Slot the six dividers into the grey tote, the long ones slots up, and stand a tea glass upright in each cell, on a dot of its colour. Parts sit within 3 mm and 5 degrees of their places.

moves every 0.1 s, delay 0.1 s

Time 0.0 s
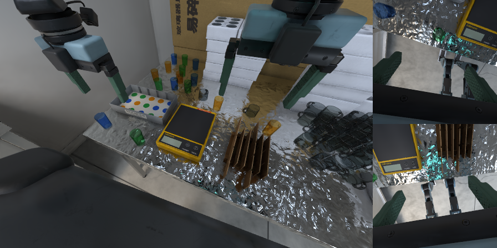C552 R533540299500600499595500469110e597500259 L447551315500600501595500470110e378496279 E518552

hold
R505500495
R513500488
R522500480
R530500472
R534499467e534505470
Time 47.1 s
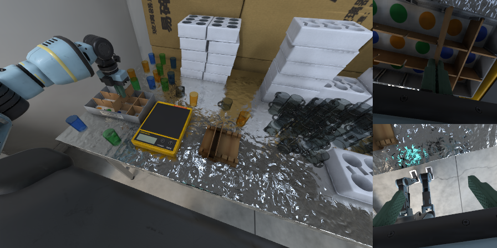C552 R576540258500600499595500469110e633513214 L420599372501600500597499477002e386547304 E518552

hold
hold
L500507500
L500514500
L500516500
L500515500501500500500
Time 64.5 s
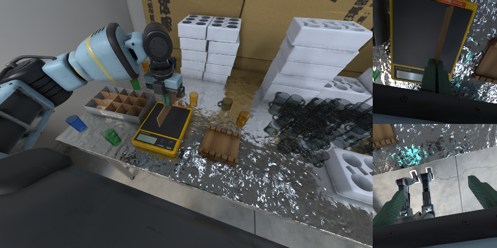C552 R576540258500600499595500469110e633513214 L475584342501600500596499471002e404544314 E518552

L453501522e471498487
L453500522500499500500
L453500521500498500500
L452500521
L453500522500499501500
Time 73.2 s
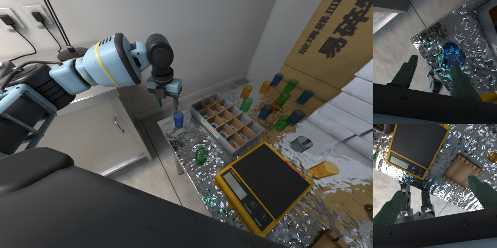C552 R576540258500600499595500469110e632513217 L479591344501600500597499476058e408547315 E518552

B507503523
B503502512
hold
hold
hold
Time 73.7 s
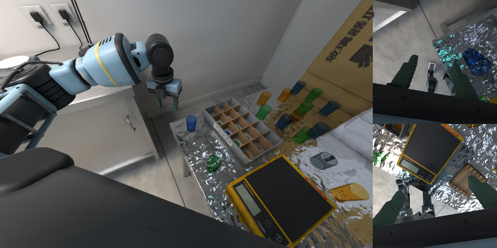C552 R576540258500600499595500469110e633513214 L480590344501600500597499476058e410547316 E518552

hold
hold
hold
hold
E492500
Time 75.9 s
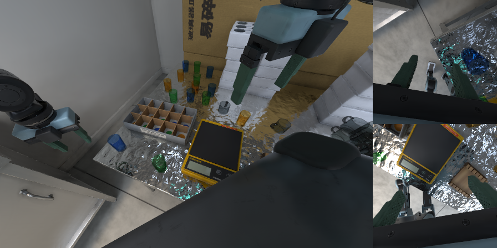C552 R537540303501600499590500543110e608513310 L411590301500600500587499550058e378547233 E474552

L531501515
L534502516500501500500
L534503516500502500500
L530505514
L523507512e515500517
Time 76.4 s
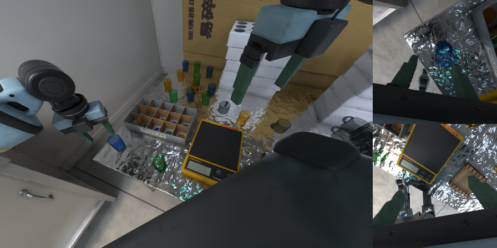C552 R537540303501600499590500543110e608513310 L428592310500600500588500547058e388549246 E474552

L514507507
L507505503500501500500
L503504501
hold
hold
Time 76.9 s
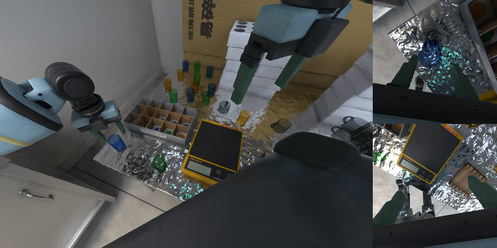C552 R537540303501600499590500543110e608513310 L433594312500600500588500547058e391549249 E474552

hold
L495503499
L491506498
L493506498
L498505499
L500508500
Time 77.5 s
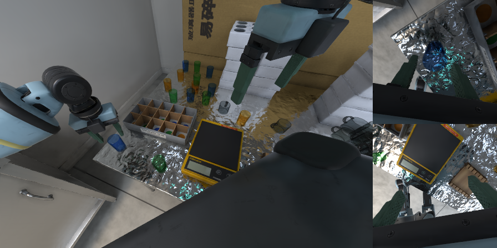C552 R537540303501600499590500543110e608513310 L430596311500600500588500547058e389550248 E474552

L501511500
L500512500
L500510500
L500506500
hold
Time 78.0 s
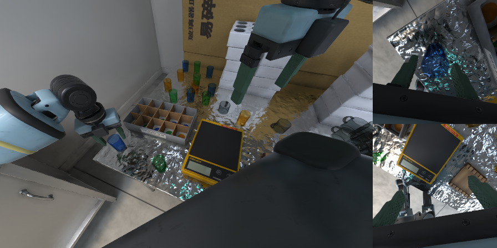C552 R537540303501600499590500543110e608513310 L430602311500600500588500547058e390553247 E474552

hold
L500500500500500500475
hold
hold
hold
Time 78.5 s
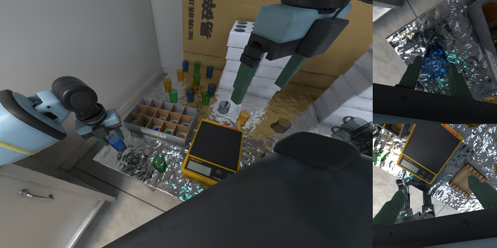C552 R537540303501600499590500543110e608513310 L430602311500600500588500547043e390553247 E474552

L500498500
L500489500
L500477501
L501465501
L505457503e504476507
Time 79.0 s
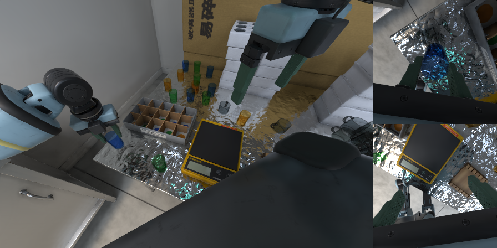C552 R537540303501600499590500543110e608513310 L430595311500600500588500547043e389551247 E474552

L516458510e513475515
L527467516e523473523
L536480522499500501500e531475526
L539489526e537483527
L542496526e540493525
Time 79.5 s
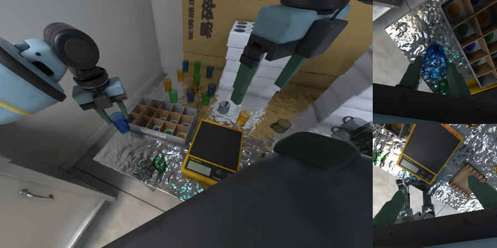C552 R537540303501600499590500543110e608513310 L445578321500600499588501547043e403537260 E474552

L542500526e543497524
L537503523e540498520
L530504519
L519504513
L510505506
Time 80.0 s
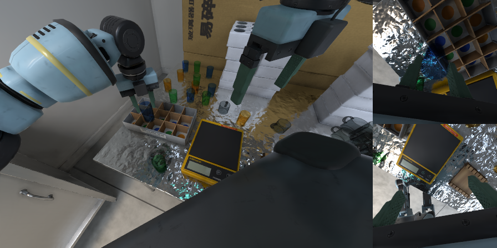C552 R537540303501600499590500543110e608513310 L463579333500600499588501547043e423536270 E474552

L504503502
L501501501
hold
hold
L501511500
L502524500500499499500
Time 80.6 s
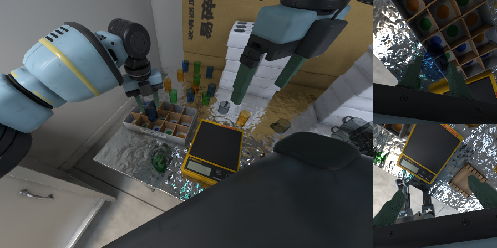C552 R537540303501600499590500543110e608513310 L464580333500600499588500547043e424537270 E474552

L501533500
L500535500
L500531500
L500523499e498508499
L500512499e498503499
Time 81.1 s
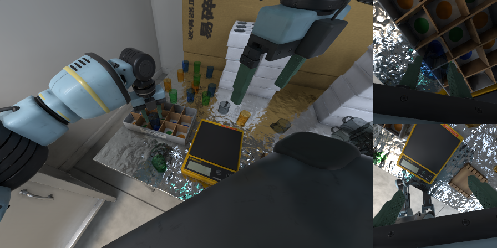C552 R537540303501600499590500543110e608513310 L465598333501600499588500548043e423546270 E474552

L500503500
hold
hold
L499502500
L499505501
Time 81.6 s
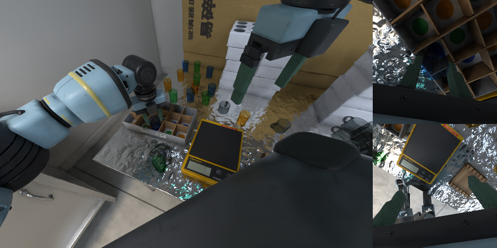C552 R537540303501600499590500543110e608513310 L465600333501600499588500548043e423547270 E474552

L499506501
L500504500
hold
hold
L500501500
L500501500500500500514
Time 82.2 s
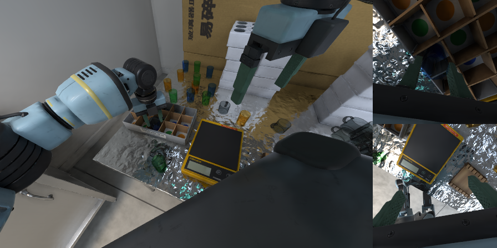C552 R537540303501600499590500543110e608513310 L465601333500600499588500548043e423547270 E474552

hold
hold
hold
L500495500
L500486500
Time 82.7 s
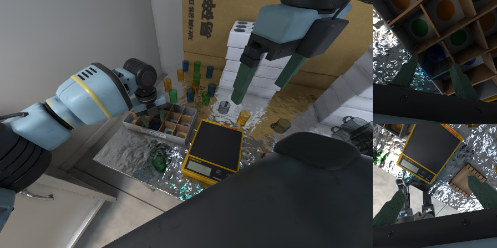C552 R537540303501600499590500543110e608513310 L465602333500600499588500548057e423548269 E474552

L501479493
L504477480
L508481468
L509488460e478496491
L510495458500500500500e478497490
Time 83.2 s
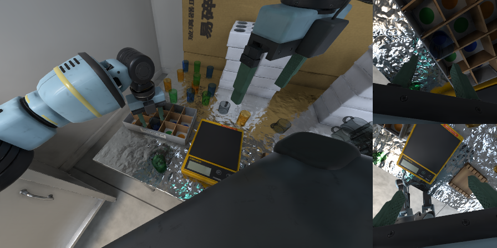C552 R537540303500600499590500543110e608513310 L467591323501600500588500548057e415544266 E474552

L510499457
L511501456
L511502456500500500500
L510504460
L508506466
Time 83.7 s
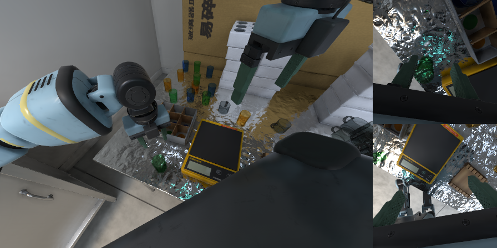C552 R537540303500600499590500543110e608513310 L473591299500600501588500547057e407545262 E474552

L506508476
L504509486
L502506494
hold
L500501500
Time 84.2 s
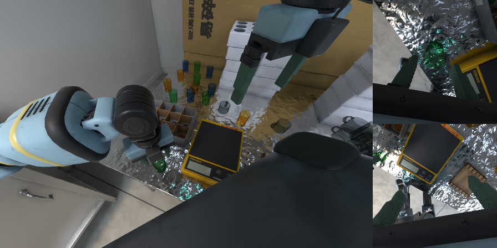C552 R537540303501600499590500543110e608513310 L476595290500600500588500548057e406548261 E474552

hold
hold
L500511501500501500500
L500520501e501509499
L499519501e500506499
L500512501
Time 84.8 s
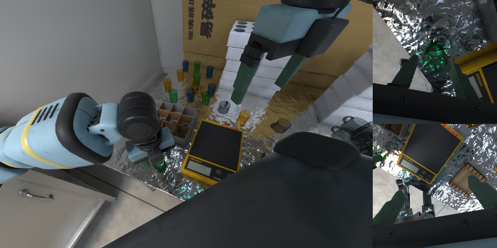C552 R537540303501600499590500543110e608513310 L476600290500600500588500547057e406551261 E474552

hold
hold
L500500500500500500476
hold
hold
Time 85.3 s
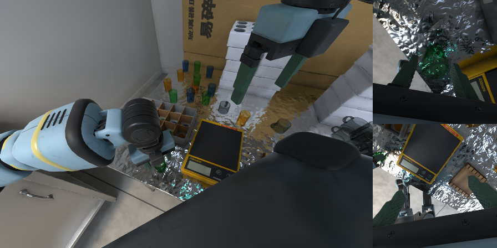C552 R537540303501600499590500543110e608513310 L476602291500600500588500547044e406551261 E474552

hold
L500499500
L500490500
L500478500
L500465501
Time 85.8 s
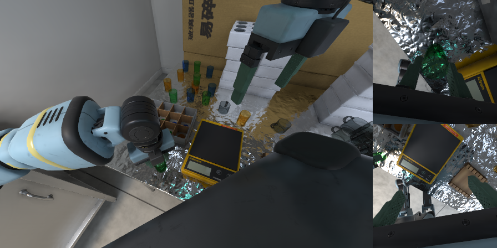C552 R537540303501600499590500543110e608513310 L476598290500600500588500547043e406549261 E474552

L500458505
L501460516
L503466529
L504477540499500501500
L505488546
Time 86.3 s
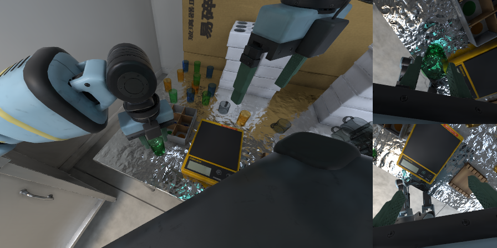C552 R537540303501600499590500543110e608513310 L477578302500600499588501547043e412538265 E474552

L506497548e527491511
L505501547
L504503542
L503505534
L502506523
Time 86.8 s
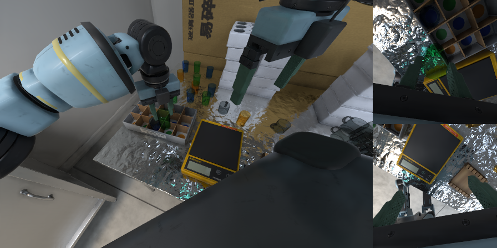C552 R537540303501600499590500543110e608513310 L479579326500600499588501547043e428536271 E474552

L501507513
L500505505
L500502501500500500500
L500500500
hold
L500502500
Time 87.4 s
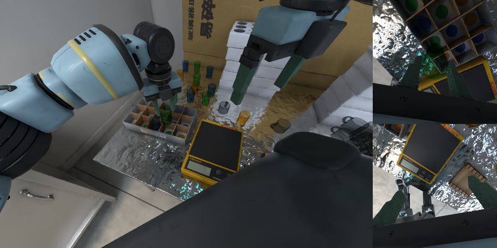C552 R537540303501600499590500543110e608513310 L479581329500600499588501547043e431537272 E474552

L499511500
L498522499500499499500
L498531499
L499535500
L500531500e499515499
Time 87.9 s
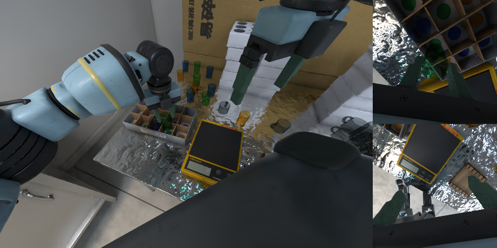C552 R537540303501600499590500543110e608513310 L478592329500600499588500548043e429542272 E474552

L501523500e499509499
L500512500
hold
hold
hold
L500502500
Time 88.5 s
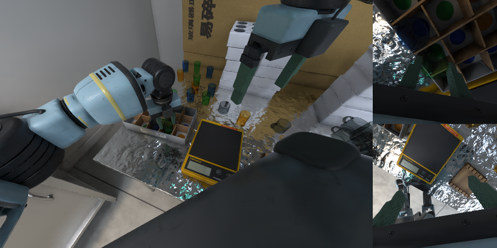C552 R537540303501600499590500543110e608513310 L478600329500600499588500548043e429547271 E474552

L500504500
L500505500
L500504500
hold
hold
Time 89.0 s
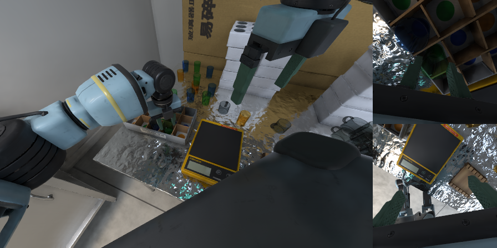C552 R537540303501600499590500543110e608513310 L478601329500600499588500548043e429548271 E474552

L500502500500501500514
hold
L500501500
hold
R498503505500500500460 L500494500
R495509514500500500460 L500484500
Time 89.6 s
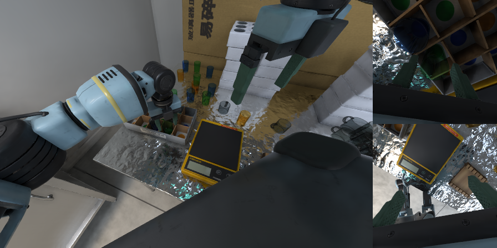C552 R537540304501600499590500543110e608513311 L478602329500600499588500547057e429547271 E474552

R490515525500499500460 L493476494
R486521535500499500469 L482472485
R484525541e490510510 L472474477e463487488
R483526544501499501500e489509510 L468478472e458489484
R483527545e486511511 L465482469500499500500e457493480
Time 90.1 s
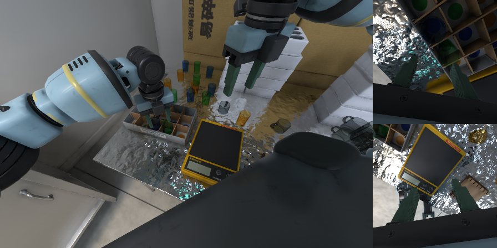C552 R531551321501600499590500544058e603519316 L470588321500600500588500547057e414541266 E474552

R483527545e483511512 L464484468e458495477
R483527545e481510512 L464485468e461495475
R483527545501499500500e479511511 L463486468e464496473
R483527545e478510511 L463488468e465496471
R483527545501499501500e476509511 L464488468e466493468
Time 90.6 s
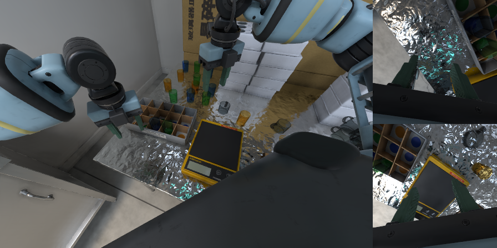C552 R522566345501600499589500545058e592525322 L450580304500600501588500547057e392539252 E474552

R483526545 L464487468e468485465
R483527545 L463486468e470484462
R483528545501499500500 L463487467e473492461
R482527545 L464486468499500500500e476494460
R484527541501499500500 L464487468
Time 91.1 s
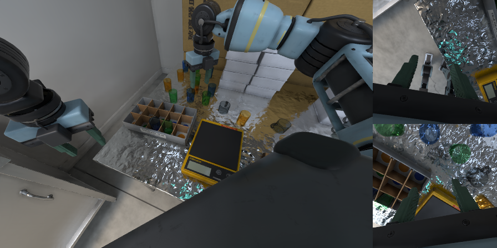C552 R513582370501600499589500546058e574531328 L430573285500600500588500547057e376533230 E474552

R486522535502499501500 L464487469
R491519526 L467489470
R494512516 L472489474
R497507508 L478492481
L486495488
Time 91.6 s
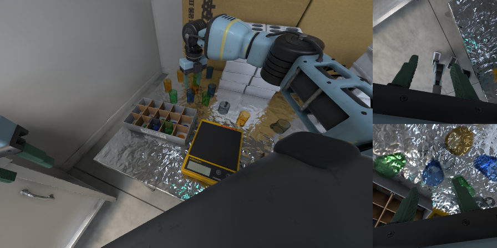C552 R507593384500600499588500547058e561536329 L413567270500600500588499547057e369533210 E474552

R500500501 L493497494499500500500
hold
hold
hold
R498512500
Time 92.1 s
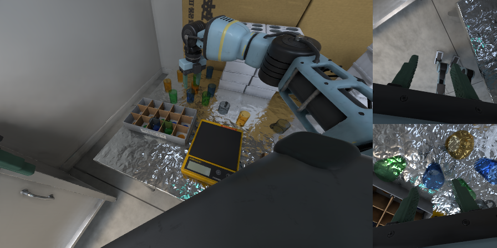C552 R507593384500600500588500547058e561536329 L410566267500600500588500547057e368533208 E474552

R497523500
R498523500
R499515501
R499512500
R500510500
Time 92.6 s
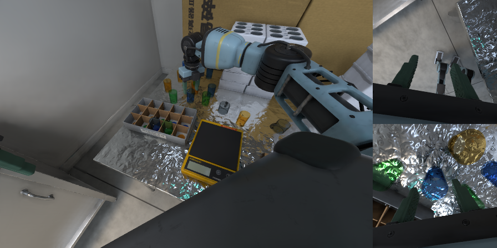C552 R506603385500600500588500547058e559541329 L410566267500600500588500547057e368533208 E474552

R500506500
hold
hold
R500500500500500500475
hold
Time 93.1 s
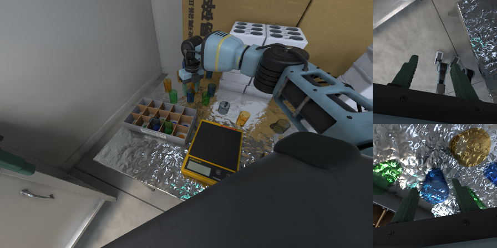C552 R506604385500600500588500547048e559542329 L410566267500600500588500547057e368533208 E474552

hold
hold
R500498500
R500490500
R500479500
R500466499
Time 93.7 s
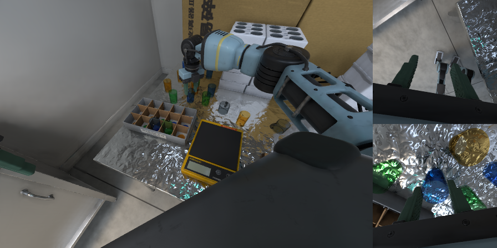C552 R506603385500600500588500547044e560541329 L410566267500600500588500547057e368533208 E474552

R498458496
R493459487
R487465477
R482475468
R479485461
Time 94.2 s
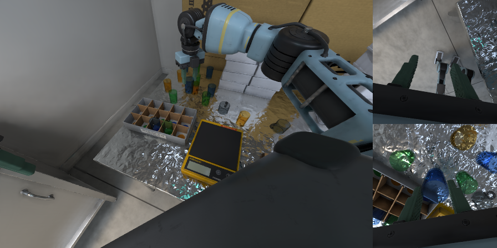C552 R502581377500600501588500547044e562531329 L410566267500600500588500547057e368533208 E474552

R478492458
R477497458
R476501458e495496499 Le500500501
R477502459e492497500
R480503464e492498499
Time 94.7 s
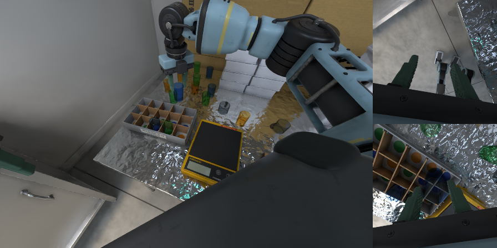C552 R490578355500600501588499547044e561528328 L410565267500600499588500547057e368533208 E474552

R484504471
R490507481499500500500
R494506490
R498504496 L500500500
R499501499
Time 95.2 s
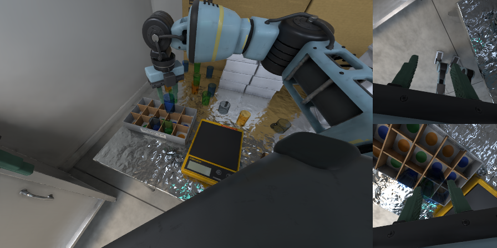C552 R483581343500600500588500547044e559528328 L410565267500600500588500547057e368533208 E474552

hold
hold
R505502500500501500500
R509506499500502501500
R507514499
R502521500
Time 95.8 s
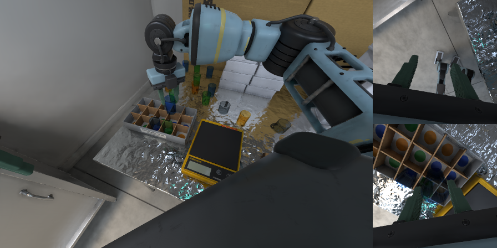C552 R485583343499600500589501545044e562530328 L410565267500600500588500547057e368533208 E474552

R500529500
R500534500
R500531500
R500523500
R500512500
